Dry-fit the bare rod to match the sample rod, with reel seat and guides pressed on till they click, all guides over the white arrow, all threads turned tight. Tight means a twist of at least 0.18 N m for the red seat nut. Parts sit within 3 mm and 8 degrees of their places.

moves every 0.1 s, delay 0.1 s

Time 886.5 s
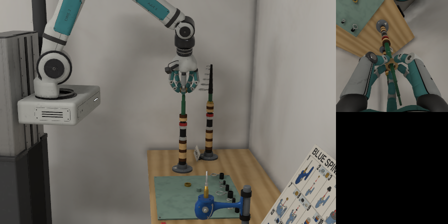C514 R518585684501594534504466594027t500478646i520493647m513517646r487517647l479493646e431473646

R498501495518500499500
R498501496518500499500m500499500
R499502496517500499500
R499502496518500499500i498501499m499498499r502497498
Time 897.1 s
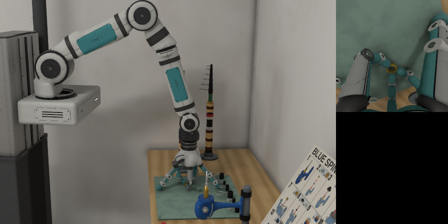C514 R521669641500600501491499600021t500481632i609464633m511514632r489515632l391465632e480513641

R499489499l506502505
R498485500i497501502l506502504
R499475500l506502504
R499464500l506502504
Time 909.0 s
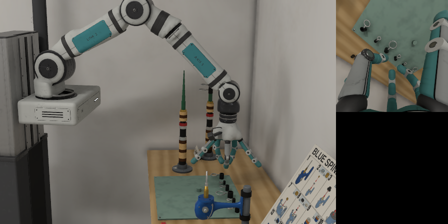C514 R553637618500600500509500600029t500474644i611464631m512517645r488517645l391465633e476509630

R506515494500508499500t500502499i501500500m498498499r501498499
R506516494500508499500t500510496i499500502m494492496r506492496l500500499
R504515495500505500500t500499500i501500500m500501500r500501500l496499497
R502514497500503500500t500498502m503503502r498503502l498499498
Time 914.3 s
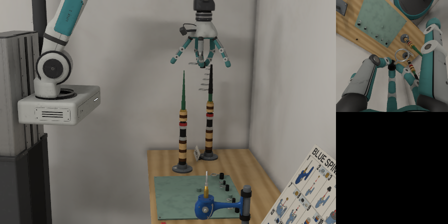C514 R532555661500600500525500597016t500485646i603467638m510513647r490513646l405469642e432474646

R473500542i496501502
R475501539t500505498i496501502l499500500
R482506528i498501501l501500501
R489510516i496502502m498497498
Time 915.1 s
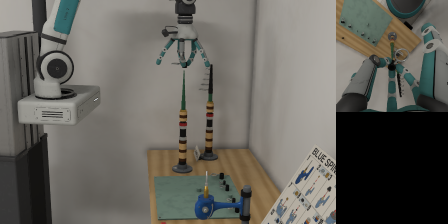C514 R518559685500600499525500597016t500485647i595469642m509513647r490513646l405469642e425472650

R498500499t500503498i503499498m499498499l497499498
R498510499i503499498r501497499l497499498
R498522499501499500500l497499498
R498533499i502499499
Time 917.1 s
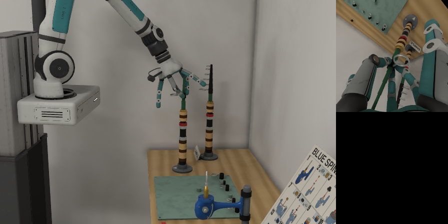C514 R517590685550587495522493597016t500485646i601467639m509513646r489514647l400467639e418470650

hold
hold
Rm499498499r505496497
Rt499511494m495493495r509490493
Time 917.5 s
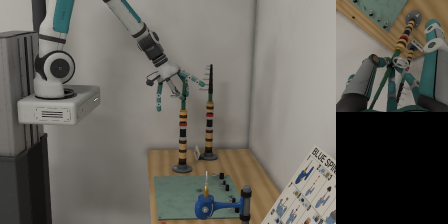C514 R516592685554584495521492597017t500484646i601467638m509513647r489514647l399467638e418470650

Rt499519489i498501502m491487491r513484488l502500502
R499500499t499524484i495502504m489484487r515481484l504501503
Ri493502504m489484488l506502504
Rt499523484m490485489l506502504
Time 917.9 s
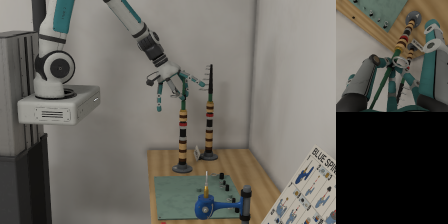C514 R517592685554584495521492597014t500485646i600468639m508512645r491513646l400468639e418470650

R499500499i496501502r513481485l506502503
R499501499t499523485i495502503
R499501499500499500500t499523485l504501502
R499503499t499523485i496501502l503501502
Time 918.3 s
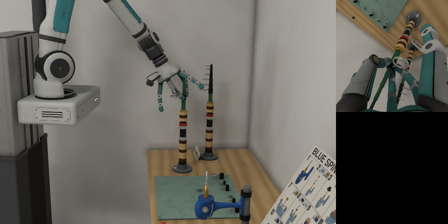C514 R517592685554584495521492597013t500486646i593470643m508512645r491513646l407470643e418470650

R499505499
R499506499
R499507499
R499509499
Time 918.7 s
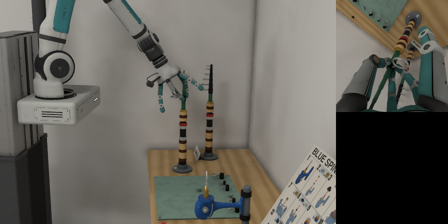C514 R517593685554584495520492598013t500486646i590471645m507512645r490513646l410471645e419470651

R499510499t499523485m492485491r514481484
hold
Rt500523484m491483488r514482486
R500504499
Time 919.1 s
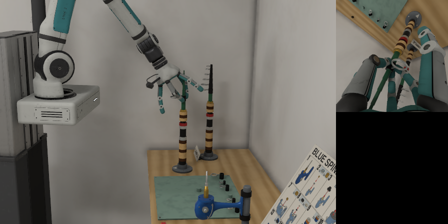C514 R516594685555584495520492598013t500486646i589471645m506512644r490513646l410471645e420471651

R500500499
R500497499
R499495499
R499494499
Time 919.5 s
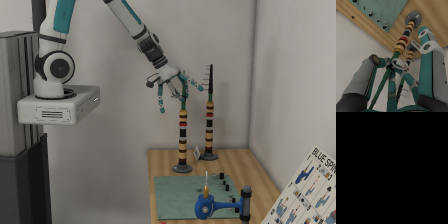C514 R516594685554584495520493598013t500486646i589471645m506511644r491513646l410471645e419471651

hold
Rm488483487r512481486
hold
Rt500520487m489486489r510484488
R499496500t500509495m495494496r504493496
R499497500t500499500m500499500r500501500
Rm501500500
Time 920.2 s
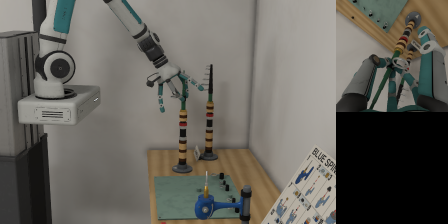C514 R517593685554584495521492598014t500485646i589471645m507512645r491513647l410471645e419470650

R499499499t500500499m500501499r499501499
Rt500501499m500501499r499501500
R499501498t500499499m501502499r498502500
R499497498500500502500t500495499i506498497m504506500r496505500l495498497
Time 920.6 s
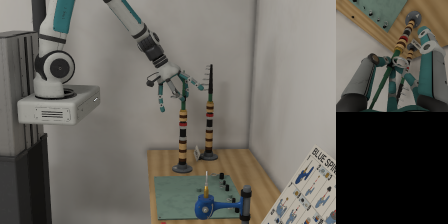C514 R517593685554584495520492598018t500482646i589471645m509513645r490515646l410471645e419470650

R499492498500500505500t500492500i513496492m505506501r496505500l487496492
R501485498500501509500t500494501i515495490l484495489
R501480498501501512500i513496491m503503501r498502500l486495490
R501478500502500514500i510497493l490497492
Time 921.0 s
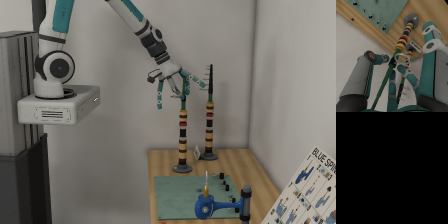C514 R517590685548588495522494597031t500476646i600467639m513518645r487520646l400468639e418470649

R501479499502499516500i507498495m501501501r499500500l493498495
R502480499501499518500i505498496l495498496
R502480499501500518500i503499497
R502478500502500518500l499500499
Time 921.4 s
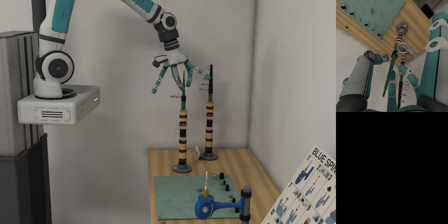C514 R517581685526597497522497597034t500475647i611464631m515520646r485520646l388464630e420470649

R501474499502500516500i501500499
R501469498501500513500i503499497l498499498
R501459498501501507500l497499497
R505458494500503502500t500501500i502499498l498499498
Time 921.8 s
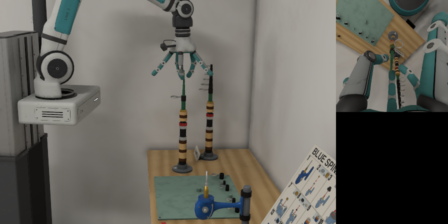C514 R517569685502600500523500597034t500475647i610464631m515520647r485520646l389464631e426472650

R516476485500508500500t500504499i501500499m498497499r502498499l500500499
R527502479500511500500t500501500i502500498m500499500r500501500l499500499
R528526479r500499500
R523541483i503499497m500501500
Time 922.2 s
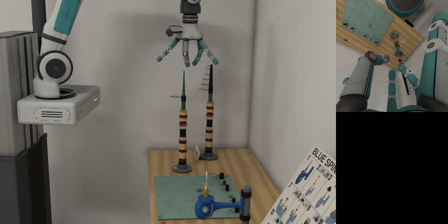C514 R524560680500600500533500594030t500477646i610464632m514519646r486520646l390464632e430473650

R518546485500499500500l497499497
R517547485500498499500
R517547485500498499500i503499497
R517547485500498499500
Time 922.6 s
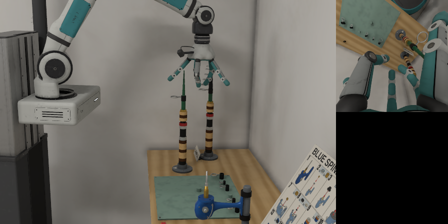C514 R534579673499600501533500594032t500476646i611464631m514519646r486519646l389464631e442478650

R517547485500497499500
R517546485
R518546485500498499500
R518546485500497499500
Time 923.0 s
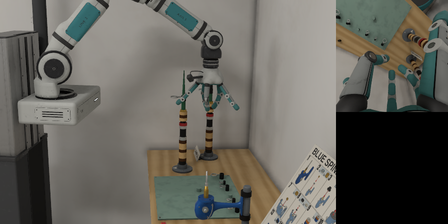C514 R542601667499600501530500596032t500476646i611464631m514520646r486519646l389464631e456487650

R517547486
R517547486499498499500
R515547487499498499500
R512548490500498499500
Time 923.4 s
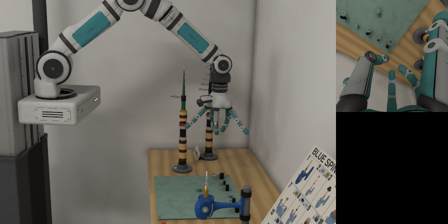C514 R551622660499600500526500597032t500476646i611464631m514520646r486519646l389464631e469499650

R508548493
R503545495
R500535498
R499523500
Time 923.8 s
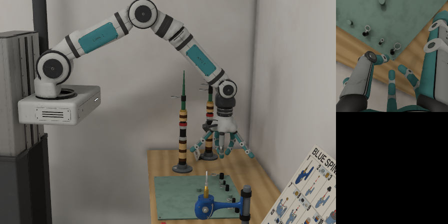C514 R555644657499600500524500597032t500476646i611464631m514520646r486519646l389464631e479513649

R499511500
hold
hold
hold
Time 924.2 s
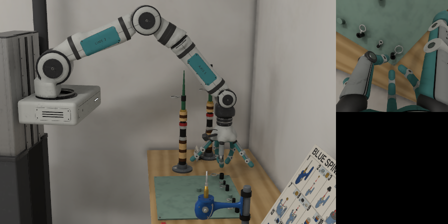C514 R555650657500600500524500597032t500476646i611464631m514520646r486519646l389464631e481517649

hold
R498506500
R498513502
R499518502
R499520501t500501500i501499498m500499500r501500500l498499498
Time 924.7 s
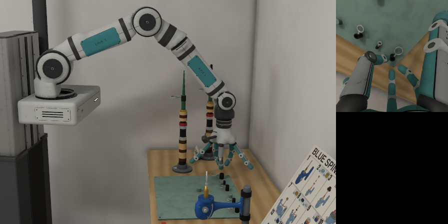C514 R555654658500600500524500597032t500476646i611464631m514520646r486519646l389464631e482519650

R498519500t500505500m498496500r503497500
R499515500t500508500m496493500r505494500
R499508499t500510500i503499497m494491500r506491500
Rt500503499i503499497m498498499r501498499
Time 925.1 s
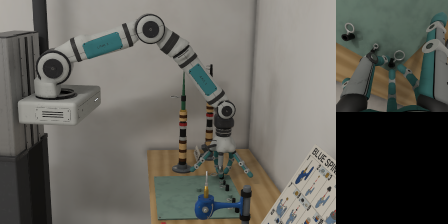C514 R555662658500600500524500597024t500481647i609464633m512516647r488517646l388463630e485525650

Rt500506497i501500499m497496497r503496497l503501502
R499497500i498501502l506502505
R499492500i496502503m497497499r503497499l507502506
R499485499i496501503m498497499l504501503
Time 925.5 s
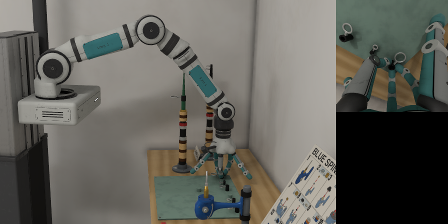C514 R555663658500600500524500597014t500486646i607465634m509512645r491513645l392465634e485525650

R499480499i497501502r502497499l501501501
R499475499i495502504m498497498
R499466499i495502504l499500499
R499456499
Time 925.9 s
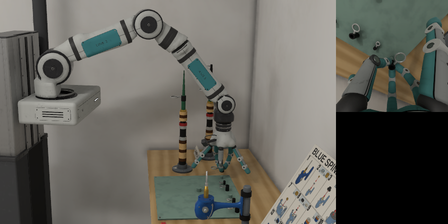C514 R555655658500600500524500597014t500486646i603466638m509512646r491513646l398467639e482519650

R500449499t500503499i499500500m498498499
R499447499t500502499i503499498r501498499l497499498
R499447499t500503499i503499498r502497499
R499447499t500504498i500500499m498497498r502497498
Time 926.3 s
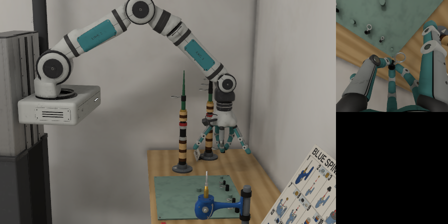C514 R555633658500600500524500597014t500486646i600468640m509512646r491513646l401468640e475507649

R499446499i500500499
R499446499i499500500m498496498
R500446500i495502503l501500500
R500446500i493502504
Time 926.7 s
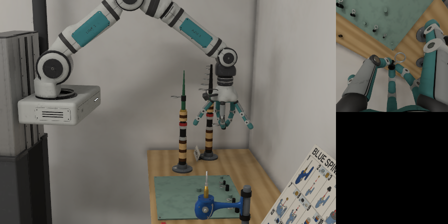C514 R555610658500600500524500597014t500486646i601467638m509512646r491513646l397467638e466496648

R499447499
R499447499l504501503
R499446499l506502504
R499446499
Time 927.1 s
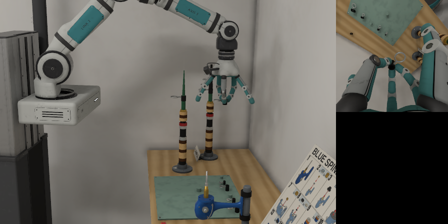C514 R555586658500600500524500597014t500486646i594469642m509512646r491513646l399467639e459489647

R499447499m497497498r502497499l501500500
R497449500l501500500
R487456507
R475467516l503501501
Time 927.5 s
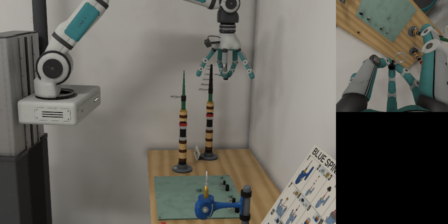C514 R555563658500600500524500597014t500486646i594469642m508512646r491513646l404469642e454485647

R464482524m498497498r502498498l502501501
R458496528t500502499i502500499m499497499r502498499l499500500
R456501529i503499498l497499498
R457502529500501501500t500503499m498497498l497499498
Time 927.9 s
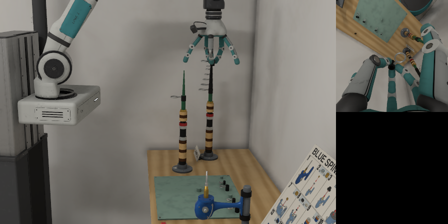C514 R540554669500600500524500597014t500486646i594469642m508512646r491513646l405469642e441477649

R458501528t500504498i502499499r502497498l499500499
R460502526t500505498i499500501m497496498l501500500
R470506519501500500500i498501502l502501501
R482510511i497501502l502501502
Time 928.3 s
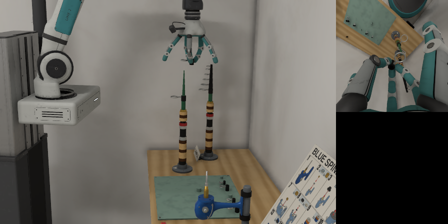C514 R522556682500600499525501597013t500485646i597468641m509511646r491512646l404469641e427472649

R492507504t500504498m498497498r502498499
Rt500503498i501500499r501498499l499500500
Ri503499498l498499498
R499499499l497499498
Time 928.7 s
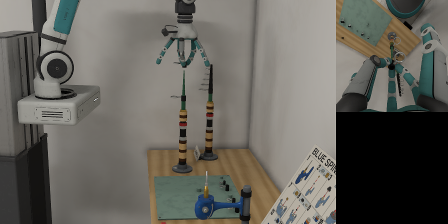C514 R518559685500600500525500597014t500486646i595469642m509511646r491513646l405469642e425472649

R499501499t500505498i504499498m497496498r502497499l496498497
R499509499t500510495i502499499m495492495r505493496l497499499
R499518499500499500500t500516490i499500501m491488491r509489492l501500501
R498527499t500516490i495501503m491487490r509488491l505502503
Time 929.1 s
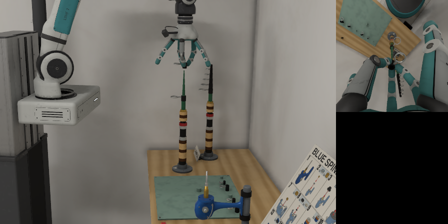C514 R518560685500600500525500597013t500486646i599468640m508511646r491512646l401468640e425472650

R498532499500499500500i495502503l504501502
R498533499500498500500l504501502
R498532499i496501502l505502502
R498526499i496501502r508489492l505502502
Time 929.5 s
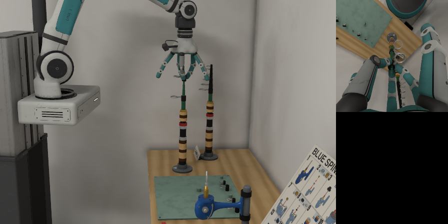C514 R518574685499600500523500597011t500487646i595469643m508511645r491512646l405469642e430473651

R499519499501499499500l504501502
R499514499i497501501
R499510499
R499506499
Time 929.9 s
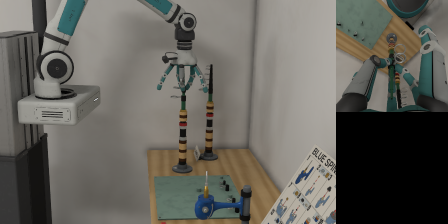C514 R517584685500600500522500598011t500487646i591470645m508511645r491512646l410471645e433474652

hold
hold
Rt500517489m491487490r508488492
Rt500516490m492487491r507489493
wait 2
R499502499
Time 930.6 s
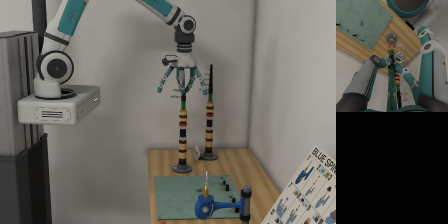C514 R517586685500600500522500598011t500487646i589471645m508510645r491512646l411471645e433475653

R499506499500499500500
R499507500
R499507499t499517489m491487490r508488492
R499509499t499519488m489485489r509486491
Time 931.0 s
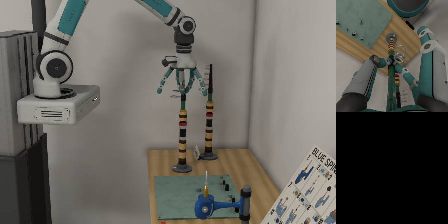C514 R517587685500600500521499598011t500487646i589471645m508510645r491511645l411471645e434475653

R499510499t499522486m488484488r510485490
Rt499523485m488483487r511485489
R499507499t500523484m489484489r512484488
R499503499
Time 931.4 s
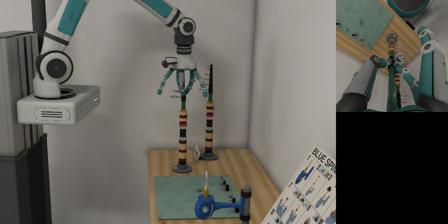C514 R517588685500600500521499598010t500487646i589471645m507510644r492511645l411471645e434475653

R499499499
R499497499
R499495499
R499495499m488484487r512483487
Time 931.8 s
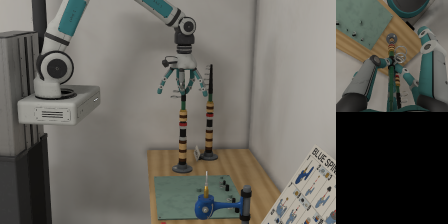C514 R517587685500600500521500598011t500487646i589471645m508510645r492511645l411471645e434475653

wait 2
Rt500512493m494491494r506491494
R499497499t500499500m500499500r500499500
R499498499m501500500r500501500
Rm500501500r500501500
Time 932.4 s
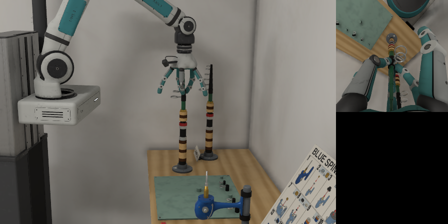C514 R517587685500600500521500598013t500484647i589471645m508511646r491512646l411471645e434475653

R499499499t500500499m500501499r500501499
R499498499m500501499r499501499
R499489499t500496499i502500499m503504499r497504499l498500499
R498477499t500492500i511496494m505506501r496506501l488496493
R498463499i516495491m504506501r496505501l487496492
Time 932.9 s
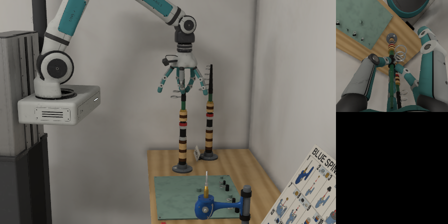C514 R518585685500600500521500598017t500483646i590471645m509513645r490514645l410471645e433474652

R499452499t500497501i515495490m502503501r498502501l487496492
R500448497i512496491r499501501l489497492
R502451491i508497493l491497493
R510468475i506498495l493498494
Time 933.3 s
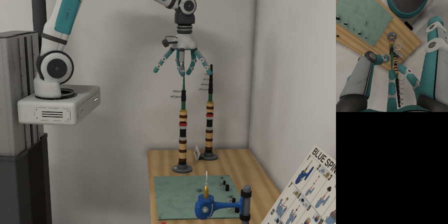C514 R518565685500600500521499598029t500477646i606465635m513518646r487518646l395466636e426472650

R517488458l495498496
R520503451
R520513452499501500500
R518523456499501500500
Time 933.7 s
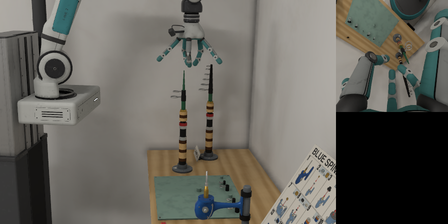C514 R524558669500600501521499598030t500477647i613463629m513518646r487519647l387463629e427472647

R516531460
R515535462
R515535462
R514535462500501499500
